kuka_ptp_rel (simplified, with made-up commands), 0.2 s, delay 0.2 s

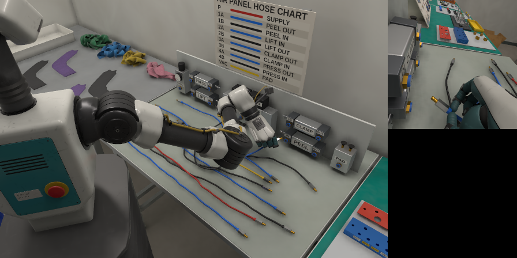R joints -1 57 79 29 -112 167, 232 -681 53, 5 -34 -94, -99 -13 0, 0, tips 18 39 107, 19 54 107, 7 45 62, -10 43 55, -22 42 50. Torso joints 359. Base. Camera -573 -279 854, 77 -11 -63, -19 -98 -7

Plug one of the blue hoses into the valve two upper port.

PTP_REL {A1 -0.25, A2 0.02, A3 0.23, A4 -0.28, A5 0.21, A6 0.05}
